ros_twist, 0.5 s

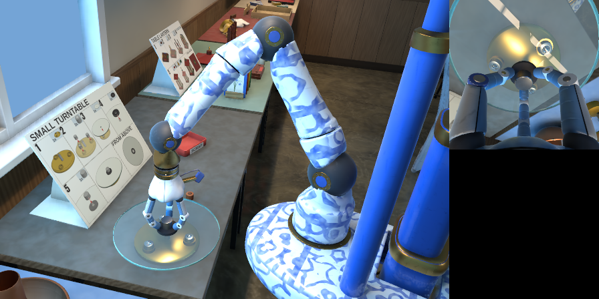R 414 168 74, -1 0 -100, -47 88 0, 38, tips 0 -27 147, 23 13 147, -24 13 147. Base. Camera -69 815 770, 39 -77 -51, -87 -48 6

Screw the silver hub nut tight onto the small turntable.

twist: {linear: {x: 0.000, y: 0.000, z: 0.000}, angular: {x: 0.01, y: 0.00, z: 2.23}}
gripper: {position: 0.038}
thumb: {thumb_x: 0.000, thumb_y: 0.000, thumb_z: 0.000}
index: {index_x: 0.000, index_y: 0.000, index_z: 0.000}
middle: {middle_x: 0.000, middle_y: 0.000, middle_z: 0.000}
cmd_vel: {linear: {x: 0.000, y: 0.000}, angular: {z: 0.000}}
